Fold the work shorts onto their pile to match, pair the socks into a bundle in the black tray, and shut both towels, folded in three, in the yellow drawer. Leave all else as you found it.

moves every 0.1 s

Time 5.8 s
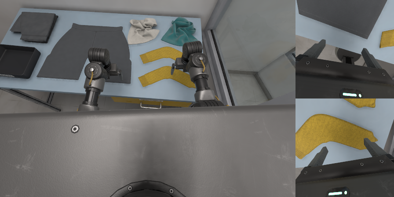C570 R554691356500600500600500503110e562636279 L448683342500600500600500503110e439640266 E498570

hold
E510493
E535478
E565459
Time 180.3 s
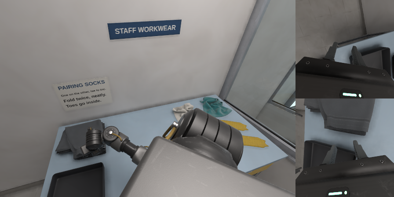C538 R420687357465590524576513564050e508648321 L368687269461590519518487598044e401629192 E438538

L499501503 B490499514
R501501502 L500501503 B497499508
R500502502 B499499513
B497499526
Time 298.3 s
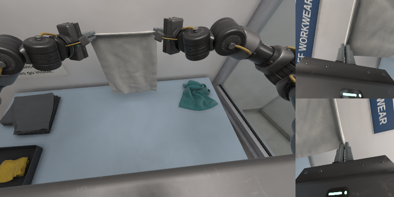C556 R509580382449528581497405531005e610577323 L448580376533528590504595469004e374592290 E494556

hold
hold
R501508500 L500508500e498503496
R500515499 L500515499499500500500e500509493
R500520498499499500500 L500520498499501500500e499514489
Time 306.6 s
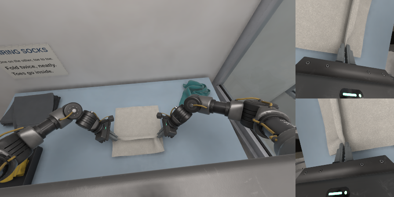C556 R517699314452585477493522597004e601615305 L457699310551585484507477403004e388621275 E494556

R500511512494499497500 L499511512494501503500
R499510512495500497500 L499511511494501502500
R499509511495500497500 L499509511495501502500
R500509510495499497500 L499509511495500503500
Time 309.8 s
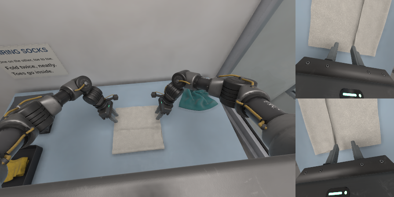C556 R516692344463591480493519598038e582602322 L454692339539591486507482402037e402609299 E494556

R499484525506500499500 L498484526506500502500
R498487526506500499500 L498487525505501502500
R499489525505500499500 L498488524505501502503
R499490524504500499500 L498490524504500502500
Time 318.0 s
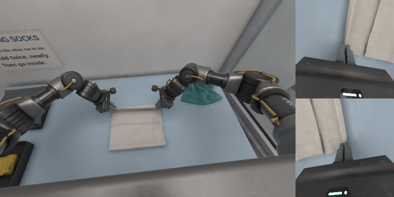C556 R515676350462592504493492599003e596597321 L454676346536593510507508401004e389606293 E494556

R502485485504500501500 L500484485505501499500
R501484485504499502500 L500483484505501499500
R501484485505499502500 L500484484505500499500
R502484484505499502500 L501484483505500499500
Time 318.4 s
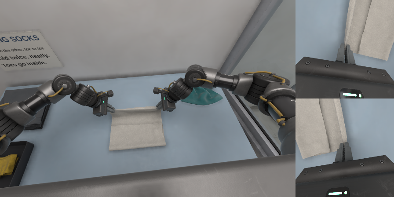C556 R516669343459591511493485599003e602596319 L454669339538591517507515401004e383606288 E494556

R502484483505499502500 L501484482506500498500
R502486481506499502500 L501486480506500498500
R501489479507500502500 L500490478507500499500
R501496478507500502500 L500496478507500499500
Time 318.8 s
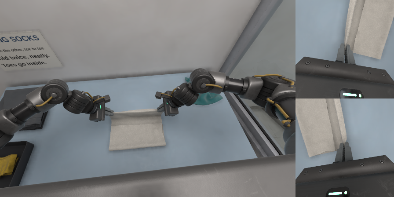C556 R516663336456588518492476597003e608596315 L455663331540588525507524403004e376606281 E494556

R502503478507499502500e511509487 L501502478507500499500
R502509480507499501500 L501508479507500500500
R502512481507499501500 L501512480507500500500
R502515482506500501500 L501515481507500500500
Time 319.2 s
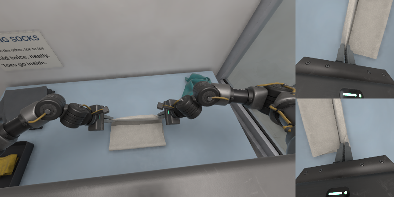C556 R516666327454585526492467594003e612601310 L455666323540585533507533406004e372611271 E494556

R502516483506500501500 L500516482506500500500
R501515484506500501500 L500515483506500500500
R501515484505499501500 L500515483505500500500
R502514484505499500500 L500514483505500500500
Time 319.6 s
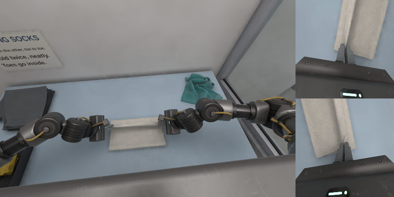C556 R517672321453582532492460591003e616609300 L456672315541583539507540408004e370616258 E494556

R502513485505500500500 L500513484505499501500
R501513485504500500500 L500513485505499501500
R501513485504500501500 L500513485504499501500
R502512486504500500500 L500512486503500500500
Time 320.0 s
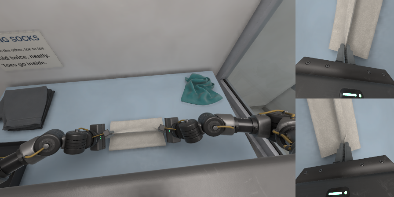C556 R517677314452580536492455589003e618615291 L456677309540580544508545411004e370620247 E494556

R502512487504500500500 L500512487503500500500
R502511488503500500500 L500511487504500501500
R502512488503500500500 L500511487
R502511489503500500500 L501511488503499500500
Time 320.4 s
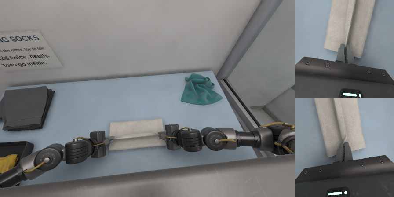C556 R518681309452579539492452587003e620620282 L456681303540579547507548413004e371622237 E494556

R502511489503500500500 L501511488
R502511490 L500511488502500501500
R501510490502500500500e499507488 L499511489502500501500
R501506494 L499507494
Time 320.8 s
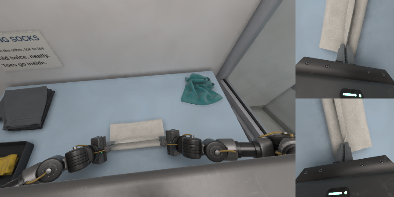C556 R518685305451577541492450586003e620624276 L457685299539578549507551414004e372624230 E494556

R501503498
L500500500
hold
hold
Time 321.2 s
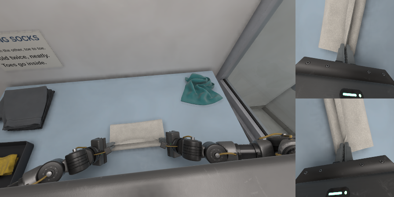C556 R518686304451577541492449586003e620624275 L457686298539577550508551414004e373624229 E494556

R500498497501501499527 L501498497501499500526
R500496494 L502495495
hold
L501498498
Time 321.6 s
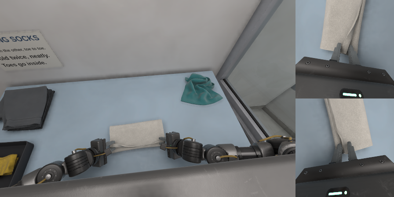C556 R518685302452577542492449585024e620625273 L457684297539577551508552415030e373624227 E494556

hold
R500500500 L501500499
R500499493 L501499494
R502498486 L501498487
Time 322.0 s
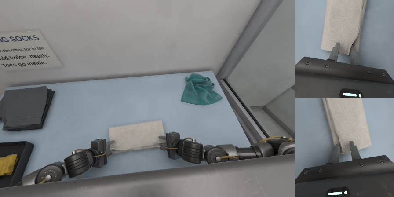C556 R518684301452577542492449585030e620625272 L457684296539577551509552415030e373624226 E494556

R503496482 L501496482
R504492482500500500504 L501493481500500500504
R504487486498500499500 L499487485498500500500
R503482490496500499506 L498482489495499500505
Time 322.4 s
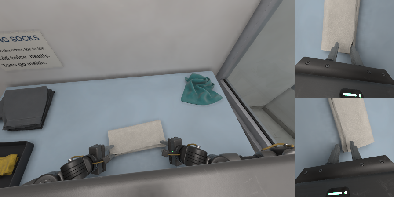C556 R519682295452577542492449586031e621626267 L458682290539577550508551415034e371623222 E494556

R503477495493500499500 L497477493492499500500
R503476497490500499500 L497476496490499500500
R505476500490500498500 L494477499490499500500
R508480502491500497500 L493480501491500500500
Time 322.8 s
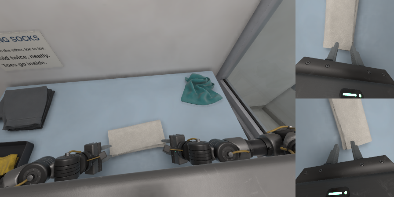C556 R521672293454582532491459591036e623616284 L456672287538583541510541409036e365616236 E494556

R510483504491500497503 L491482503491500500503
R513484507491501496500 L489482504491500500500
R515485510491501495500 L488484505491500500500
R515487512492500496500 L489486506491500500500
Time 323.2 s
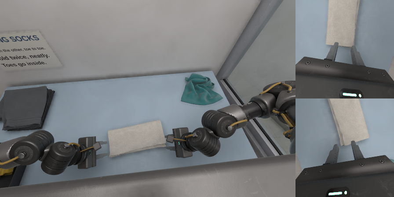C556 R525664295457587524491470595039e613594313 L453664288539586532510530405039e361605256 E494556

R513489512493500496500e488454529 L489489507492500500500
R512491511494501496500 L490490508493500501500
R508492509495500497500 L493493506495500501500
hold
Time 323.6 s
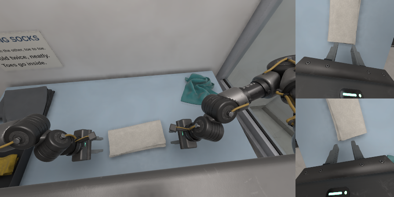C556 R529661299461590517490477597039e610580321 L449661291538589525511522403039e360598265 E494556

L499499501
hold
hold
R498501511500497498500 L503501507
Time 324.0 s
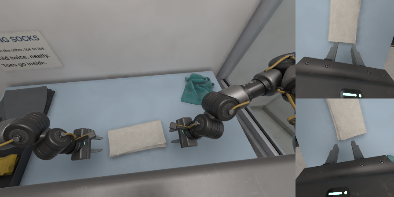C556 R529660300461591515490479597039e610579322 L449660291538589524511521403039e360597266 E494556

R496501522500494496500 L505502515499499500500
R494501529500492494500 L506502521
R494502530501491494500 L507502522499499501500e510498522
R494502532501491494500 L507501522499498501500
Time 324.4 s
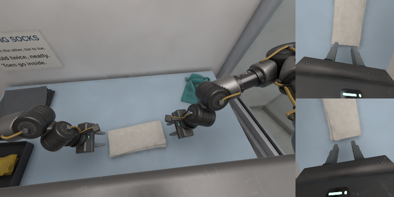C556 R528661310466593512478480595039e605573326 L451661298538590523512520403039e364598272 E494556

R495501534501490493500 L508501523
R494501537501489492500 L509502525499498501500
R493502539502488492500e474483512 L509502527
R492502542503488492500 L509502530499498501500
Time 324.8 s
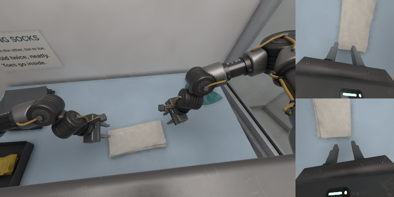C556 R525662325474596509462481591039e597566331 L454661309536591523514519403039e369598280 E494556

R492502544503487492500 L509503530498498501500
R492502545504487492500 L510503531
R492502545504486491500 L511502531499498501500
R492502544505487492500 L511502531499498501500
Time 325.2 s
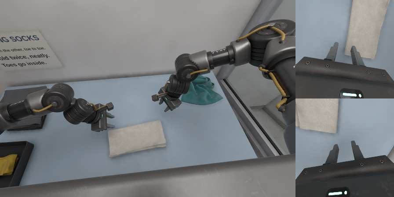C556 R522663343484598510444483581039e586562334 L458663321534591522516517403039e376598288 E494556

R492502545505487492500e468493506 L510502531499498501500
R493503543506487493500e468493505 L510502530499498501500
R492502542506487493500 L510502529499498501500
R493502539506488494500 L509502527499498500500
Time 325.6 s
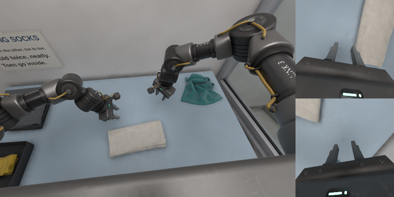C556 R519664361492599514428484568039e573560336 L463664333532592521518515403039e384597295 E494556

R493501537506489494500 L508501526499498500500
R494502535506489495500 L508502524
R494502532505490496500 L508502522500499501500
R495501530505491496500 L507502521500498501500
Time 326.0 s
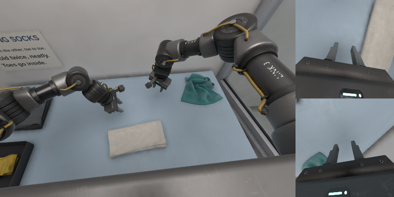C556 R517664374496598520418485556039e563561336 L466665342532593520520514403039e391597300 E494556

R495501527505492496500e484510498 L506501519499498501500
R497501518504495498500 L504501512
hold
hold
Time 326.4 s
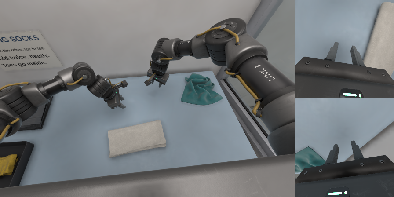C556 R515665383498597524413486547039e559563336 L468665349531593519522513403039e395596303 E494556

hold
hold
Re502504500
Re507512499
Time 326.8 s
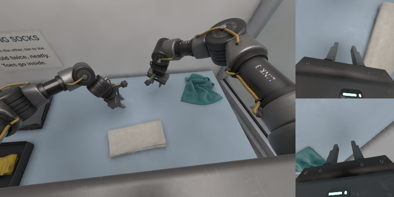C556 R515665383498597525413486547039e559564336 L468665349531593520522513403039e395596303 E494556

Re510519498
R500500500e510522497
Re508522496
Re506523496
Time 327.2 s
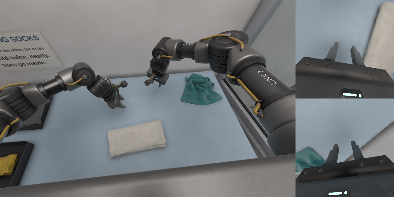C556 R515665383497597525413486547039e562572335 L468665349531593520522513403039e395596303 E494556

Re506522495
Re505523494
Re503522494
Re501521494
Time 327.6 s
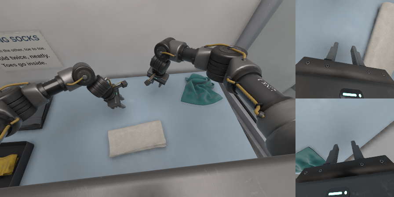C556 R515665383498597525413486547039e565581333 L468665349531593520522513403039e395596303 E494556

Re501521493
Re500519493
hold
hold
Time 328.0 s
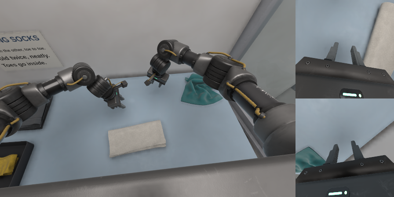C556 R515665383498597525413486547039e565588330 L468665349531593520522513403039e395596303 E494556

R500499500
hold
hold
hold
B493500500
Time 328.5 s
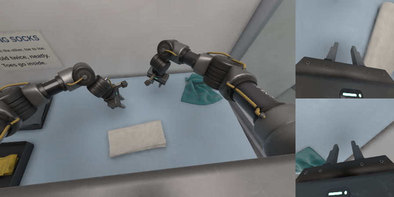C556 R515665383498597525413486547039e565588330 L468665349531593520522513403039e395596303 E494556

B478500500
B463500500
B454500500
B455500501
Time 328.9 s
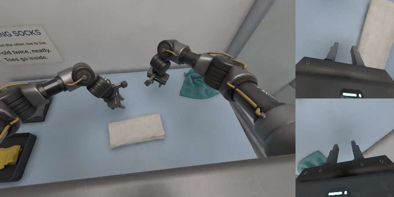C557 R515666381498597524413486548039e566588327 L468666347531593519522513403039e395596300 E494556

B464500501
B481500500
B494500494
B501500482
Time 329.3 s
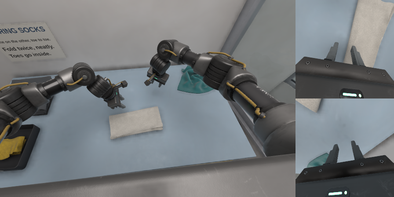C556 R515665383498597525413486547039e565588331 L468665349531593520522514403039e395596303 E494556

B501500467
R503497497 L503497497 B501500452
R505495494 B500500440
L504497497 B499500431
